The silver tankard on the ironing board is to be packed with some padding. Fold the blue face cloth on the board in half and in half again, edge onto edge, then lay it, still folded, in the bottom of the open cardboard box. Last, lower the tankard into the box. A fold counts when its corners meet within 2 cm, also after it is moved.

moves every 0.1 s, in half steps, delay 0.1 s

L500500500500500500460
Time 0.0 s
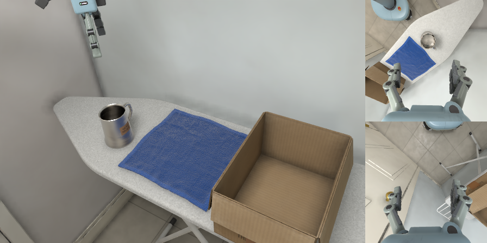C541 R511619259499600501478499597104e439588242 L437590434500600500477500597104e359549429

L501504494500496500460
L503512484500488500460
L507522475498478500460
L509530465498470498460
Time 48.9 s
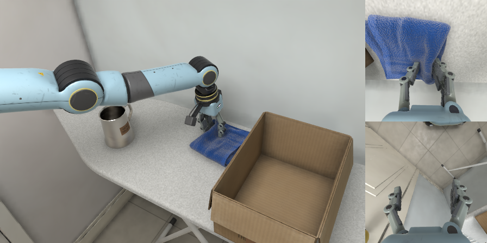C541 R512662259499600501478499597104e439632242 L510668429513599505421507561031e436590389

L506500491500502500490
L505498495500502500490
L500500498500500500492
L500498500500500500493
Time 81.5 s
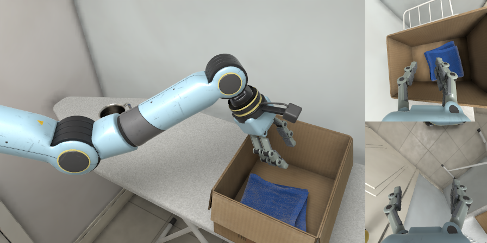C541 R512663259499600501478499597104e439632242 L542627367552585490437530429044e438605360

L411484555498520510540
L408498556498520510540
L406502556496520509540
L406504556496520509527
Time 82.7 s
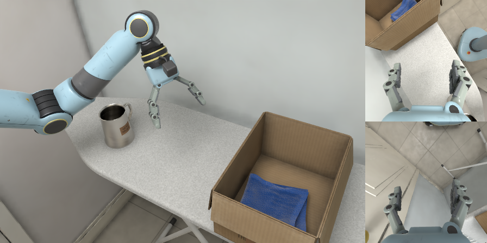C541 R512662259499600501478499597104e439632242 L485625401529590466409515462103e404616403

L406518556492520509500
L406520556494522509500
L406520556494522509500
L409522554492520509500
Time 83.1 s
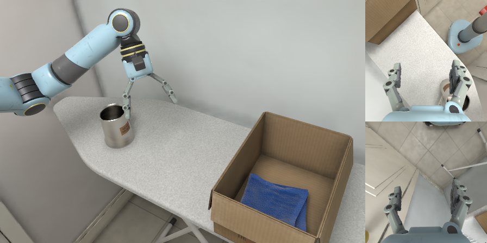C541 R512662259499600501478499597104e439632242 L466629413518589459403508475103e386610416

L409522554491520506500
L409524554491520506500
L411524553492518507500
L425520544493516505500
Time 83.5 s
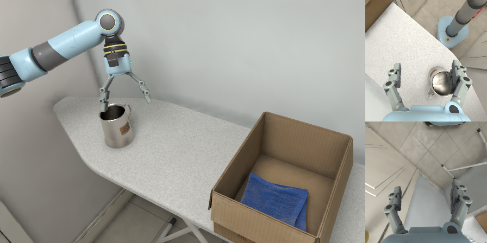C541 R512662259499600501478499597104e439632242 L447633424507587451401503490103e369601425

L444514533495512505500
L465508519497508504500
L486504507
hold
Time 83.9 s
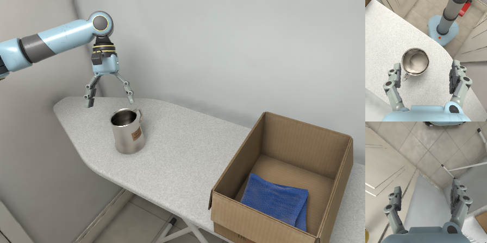C541 R512662259499600501478499597104e439632242 L434637432501585447400500499103e362594428

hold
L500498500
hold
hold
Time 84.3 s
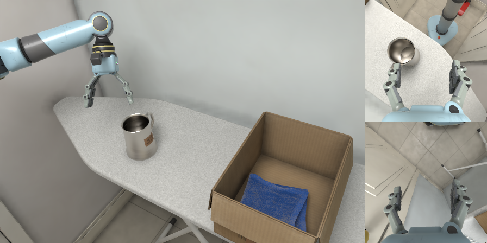C541 R512662259499600501478499597104e439632242 L434637432500585447400500499103e362594428

L500500498502494502500
L502500498503486505500
L506500499506478509500
L509500498508472512500
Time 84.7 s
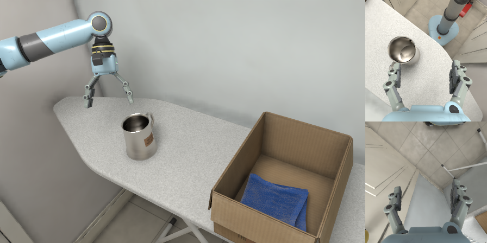C541 R512662259499600501478499597104e439632242 L434637432502586449400497492103e361593429

L509500496508468512500
L509500498510468512500
L509498498508468510500
L509500498506466509500
